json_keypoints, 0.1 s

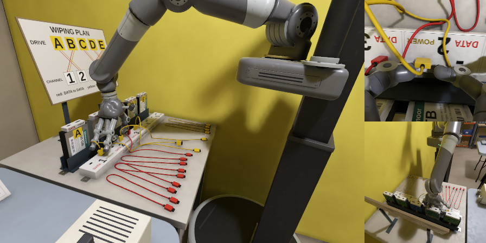R 573 326 59, -12 -10 -99, -33 94 -5, 24, tips 0 -25 157, 30 124 157, 0 22 160, -30 128 154. Base. Camera -53 755 454, 52 -76 -39, -80 -59 8
{"arm": {"points": [587.4, 337.3, 177.5, 580.8, 305.1, 60.1, 566.2, 346.4, 57.7], "thumb": [0.0, -24.9, 157.4], "index": [30.3, 124.3, 157.1], "middle": [0.0, 22.3, 159.7], "ring": [-30.3, 127.5, 154.2]}, "base": [0.0, 0.0, 0.000]}

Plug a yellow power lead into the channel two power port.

{"arm": {"points": [587.6, 337.5, 177.5, 581.0, 305.1, 60.0, 566.3, 346.6, 57.7], "thumb": [0.0, -23.9, 157.9], "index": [30.3, 125.2, 157.3], "middle": [0.0, 22.9, 160.1], "ring": [-30.3, 133.5, 148.2]}}
